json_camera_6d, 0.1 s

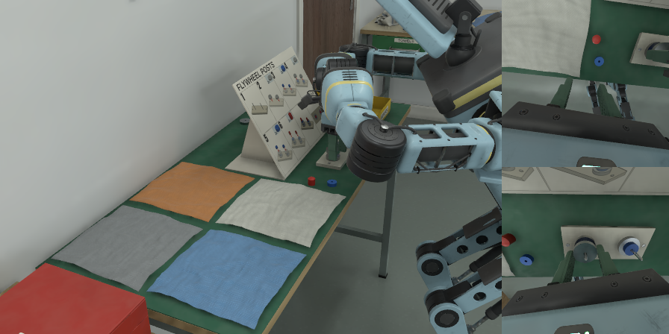R 243 -58 1559, 12 88 46, 21 -47 86, 41. L 223 -40 1363, 3 88 47, 55 -40 73, 47. Base. Camera 721, -4 -89 -46
{"right": {"position": [0.243, -0.058, 1.559], "rotation": [-0.969, 0.008, 0.247, 0.214, -0.472, 0.855], "gripper": 0.041}, "left": {"position": [0.223, -0.040, 1.363], "rotation": [-0.834, -0.232, 0.500, 0.551, -0.405, 0.730], "gripper": 0.047}, "base": [0.000, 0.000, 0.000]}

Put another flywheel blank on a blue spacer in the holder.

{"right": {"position": [0.243, -0.053, 1.562], "rotation": [-0.969, 0.007, 0.247, 0.214, -0.471, 0.856], "gripper": 0.036}, "left": {"position": [0.223, -0.041, 1.363], "rotation": [-0.834, -0.233, 0.500, 0.551, -0.405, 0.730], "gripper": 0.047}, "base": [0.000, 0.000, 0.000]}
